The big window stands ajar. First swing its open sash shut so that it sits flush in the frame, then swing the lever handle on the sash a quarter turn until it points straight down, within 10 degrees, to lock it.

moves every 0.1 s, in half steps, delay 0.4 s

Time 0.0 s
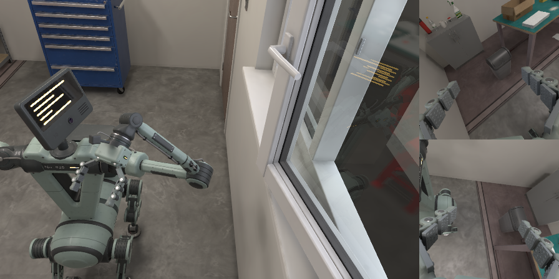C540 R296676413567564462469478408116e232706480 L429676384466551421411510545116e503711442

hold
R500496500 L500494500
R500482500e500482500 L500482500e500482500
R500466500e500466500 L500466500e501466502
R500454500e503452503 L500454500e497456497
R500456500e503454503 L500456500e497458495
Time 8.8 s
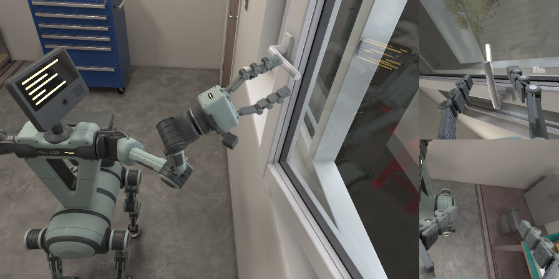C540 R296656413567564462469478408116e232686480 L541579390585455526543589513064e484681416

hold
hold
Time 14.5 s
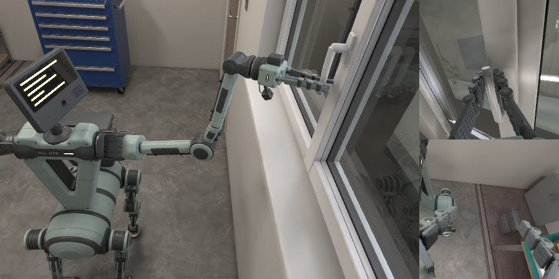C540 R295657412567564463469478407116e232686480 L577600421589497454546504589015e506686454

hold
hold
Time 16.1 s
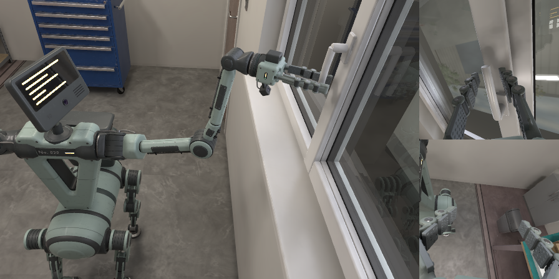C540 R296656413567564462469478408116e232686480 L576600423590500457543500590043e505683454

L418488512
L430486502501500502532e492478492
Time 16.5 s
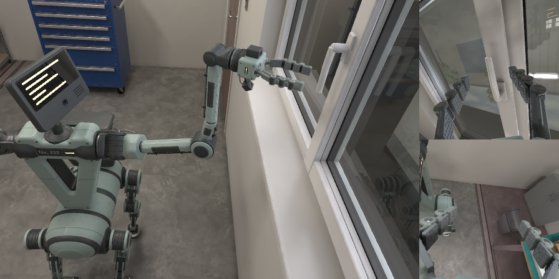C540 R296656413567564462469478408116e232686480 L562599428590499457543500590080e505685455

L487498499
hold
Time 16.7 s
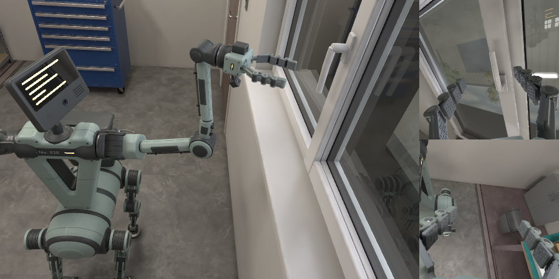C540 R296656413567564462469478408116e232686480 L553597429590500457543500590101e505683453

hold
hold
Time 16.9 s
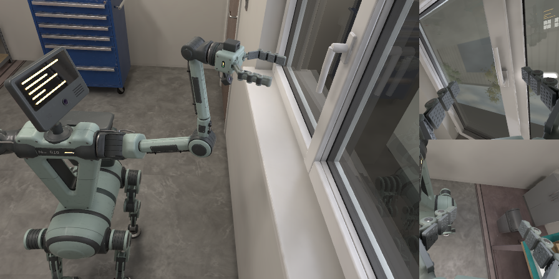C540 R296656413567564462469478408116e232686480 L549596429590500457543500590116e504681453

hold
hold
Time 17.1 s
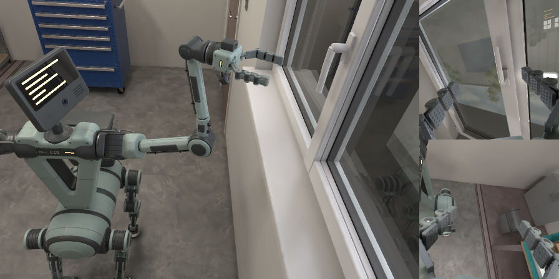C540 R296656413567564462469478408116e232686480 L547596429590500457543500590116e503680452

hold
hold
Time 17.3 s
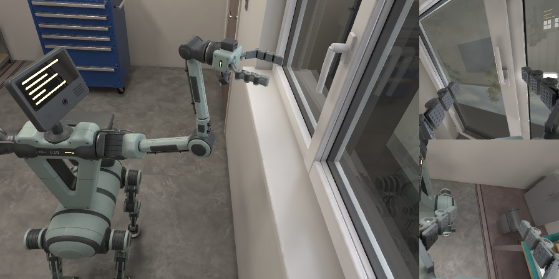C540 R296656413567564462469478408116e232686480 L548596429590500457543500590116e503680452

hold
hold
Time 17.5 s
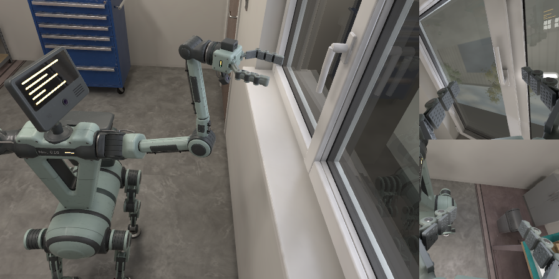C540 R296656413567564462469478408116e232686480 L548596429590500457543500590116e503680452

hold
hold
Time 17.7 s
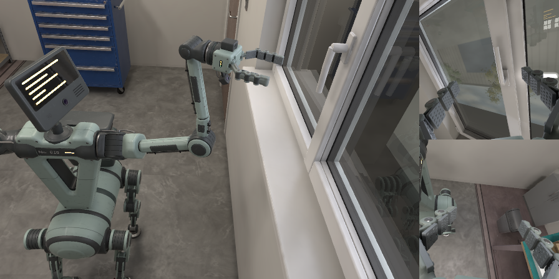C540 R296656413567564462469478408116e232686480 L548596429590500457543500590116e503680452

hold
hold
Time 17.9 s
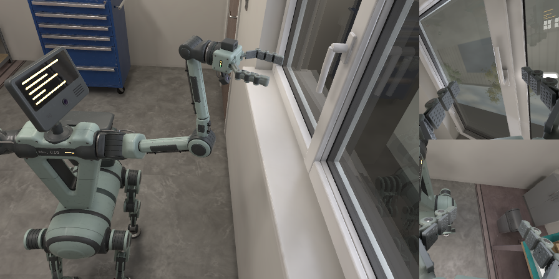C540 R296656413567564462469478408116e232686480 L548596429590500457543500590116e503680452

done
